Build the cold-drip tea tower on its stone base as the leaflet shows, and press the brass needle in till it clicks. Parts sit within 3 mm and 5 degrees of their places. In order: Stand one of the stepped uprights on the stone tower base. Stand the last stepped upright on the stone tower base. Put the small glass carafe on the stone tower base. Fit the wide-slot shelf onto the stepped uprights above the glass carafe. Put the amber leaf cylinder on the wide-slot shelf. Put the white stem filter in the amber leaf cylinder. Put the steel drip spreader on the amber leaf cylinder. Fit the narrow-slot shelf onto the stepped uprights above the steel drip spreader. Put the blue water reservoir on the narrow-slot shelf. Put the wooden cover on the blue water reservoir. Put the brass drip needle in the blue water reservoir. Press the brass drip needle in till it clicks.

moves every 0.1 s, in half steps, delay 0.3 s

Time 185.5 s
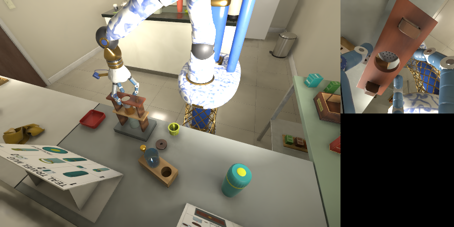C547 R443613390501600498539501592071t500447647i532521645m467521645e515513392

Rt500504500
R500500502
hold
hold
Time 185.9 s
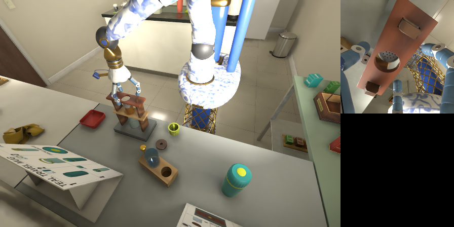C547 R443613390501600498539501592093t500443647i546527646m455527646e515513392

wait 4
R500500498
hold
hold
hold
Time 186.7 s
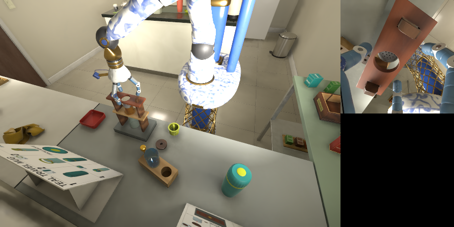C547 R443613391501600498539501592091t500446647i546527646m454527646e515513392

R500476500
R502452498498498502500
R508442489493490509500
R512444474490480516500
R519450461489474520500
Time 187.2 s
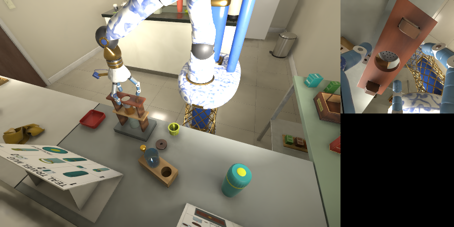C547 R443611390501600498539501592091t500446647i546527646m454527646e516512393

R523458452489474522500
R527468448489474522500
R529476445489474524500
R531484445490474526500
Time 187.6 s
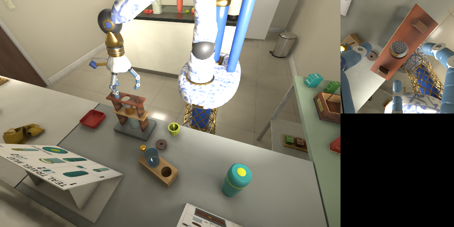C547 R445599385490599491526511596091t500446647i546527646m454527646e525505404

R532494445492474527500
R534504445494474527500
R538512438498472527500
R539520436502474526500
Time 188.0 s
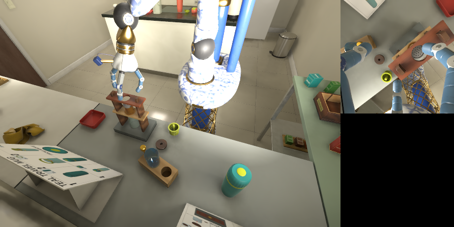C547 R450594375477596482507520598092t500446647i546527646m454527646e531500420

R539524432508474527500
R538530430514476524500
R536538430519476521500
R536548430523478521500
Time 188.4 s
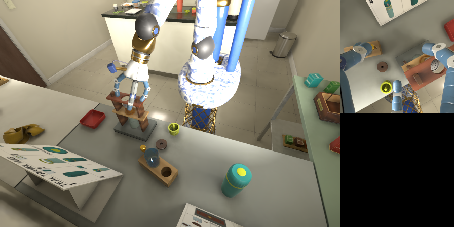C547 R457596360461588474480520596092t500446647i546527646m454527646e532499425

R539556434525478519500
R539562436526478514500
R536566440526480512500
R529566449524482511500
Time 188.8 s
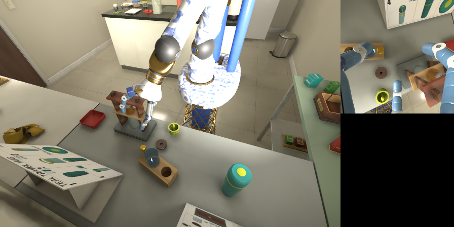C547 R465604345450584478461501592092t500446647i546527646m454527646e544504404

R521562463522484509500e517550439
R507552477517488506500
R496538488510492503500
R497522496
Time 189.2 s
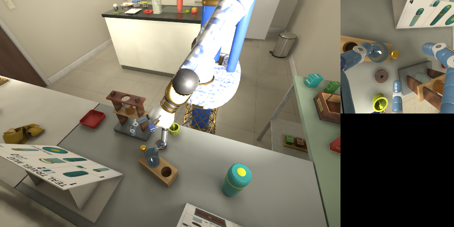C547 R471616334445582486450481585092t500446647i546527646m454527646e554517385

hold
hold
hold
hold
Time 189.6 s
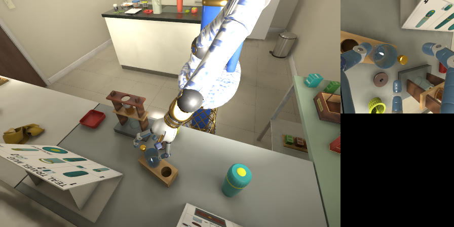C547 R472627329443582492445470578092t500446647i546527646m454527646e554523378

hold
R500498500
hold
hold
R498498500
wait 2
R496516499t500504499i495497500m505497500
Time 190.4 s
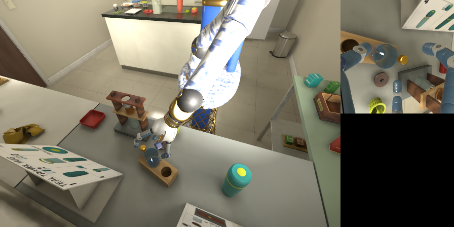C547 R472626329443582491445470578092t500446647i546527646m454527646e554523378

R489534495500500502500
R483544496t500504500
R484546498t500501500i499499500m501499500
R486540498t500509500i489493499m511493499
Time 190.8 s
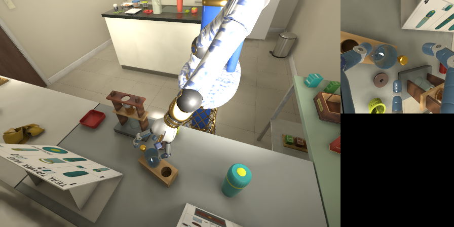C547 R472627329443582491445470578090t500446647i546526646m454526646e554524377

R490532497t500502500i499499500m501499500
R496518499t500507499i492495499m508495499
Rt500499500i504503500m496503500
hold
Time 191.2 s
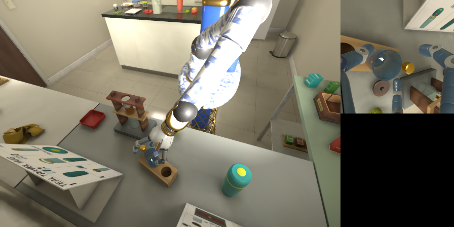C547 R468637328442581492445469578078t500451646i540523646m460523646e552531370

Rt500497501i505503501m495503501
Rt500503501i497498501m503498501
Rt500509500i491495500m509495500
Rt500512500i490494500m510494500
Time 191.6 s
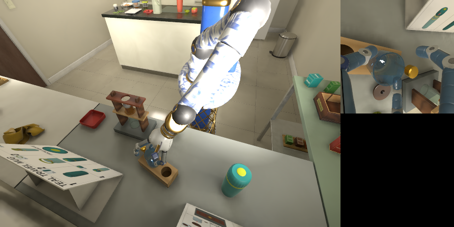C547 R467639328442581491445469578071t500455646i537521646m463521646e552532369

Rt500503499i497498499m503498499
Rt500505498i495497498m506496498
Rm506494498
Rt500507499i495497499m508494498
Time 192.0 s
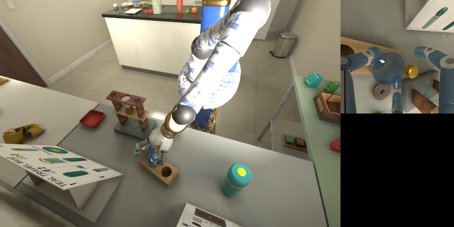C547 R467639328442581491445469578063t500460647i533519647m466520647e552532369

Rm507494499
hold
Rm506493499
hold
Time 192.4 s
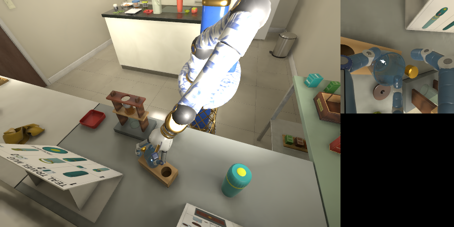C547 R467639328442581491445469578058t500461646i529516645m467521646e552532369

R500496500
R500480500
R500462500m505492498
R500446502
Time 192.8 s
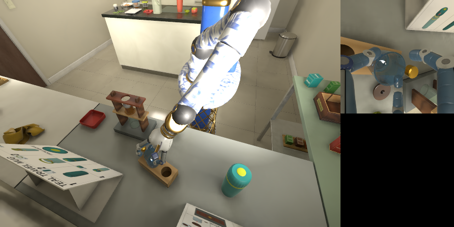C547 R467639328442581491445469578056t500461646i527515645m468521647e552532369

R504434499497502496500
R523434493492508487500
R547442487487512478500
R566448484484514474500
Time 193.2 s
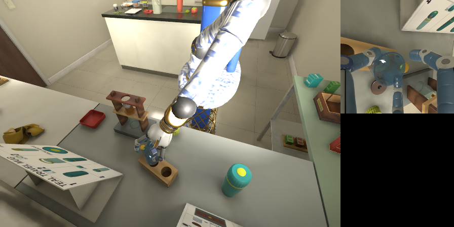C547 R468632328442581491445470578056t500461647i527515645m467521647e552527373

R577448489484516472500
R576440505486516472500e485448575
R561432528488514475500
R526430555494510485500
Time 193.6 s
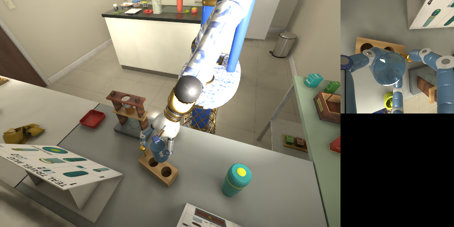C547 R477619326453587487448484584056t500461647i527515645m467521647e549516384

R490434572499506494500
R465440578504504501500
R453442578505502505500
R446444574507500507500
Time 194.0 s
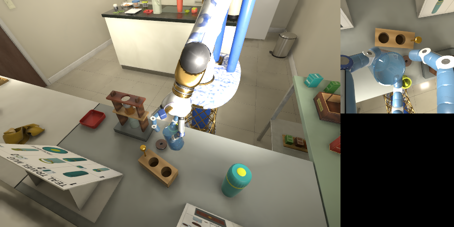C547 R489605331466592483455500589056t500461647i527515645m467521647e545505402

R440444573507500509500m505491498
R435446570508500511500
R431450569510500513500
R429454567510498515500
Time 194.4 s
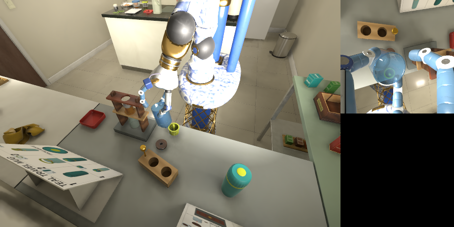C547 R479591350463592486456496590056t500461647i527515645m467521647e535499423

R425460567510496515500
R423470570508496515500
R421480570508494517500
R421494570508492517500e487508538
